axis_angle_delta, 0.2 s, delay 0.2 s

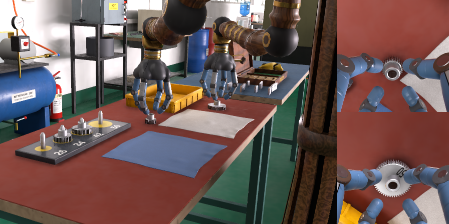R 398 -578 61, 0 0 -100, 0 100 0, 54, tips 0 -37 179, 36 0 179, 0 37 179, -37 0 179. L 539 -231 58, 0 0 -100, -1 -100 0, 50, tips 0 35 179, 34 0 179, 0 -35 179, -35 0 179. Base. Camera -106 1048 424, 40 -88 -26, -91 -42 4

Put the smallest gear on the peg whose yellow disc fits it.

right position: 0.0 0.0 0.0; rotation: -1.00 -0.04 0.00 0.1; gripper: 5.4; thumb: 0.0 0.0 0.0; index: 0.0 0.0 0.0; middle: 0.0 0.0 0.0; ring: 0.0 0.0 0.0
left position: 0.1 0.1 -1.8; rotation: -0.80 -0.60 -0.01 0.1; gripper: 3.6; thumb: 0.0 -0.6 0.0; index: -0.9 0.0 0.0; middle: 0.0 0.8 0.0; ring: 0.8 0.0 0.0
base: 0.0 0.0 0.0
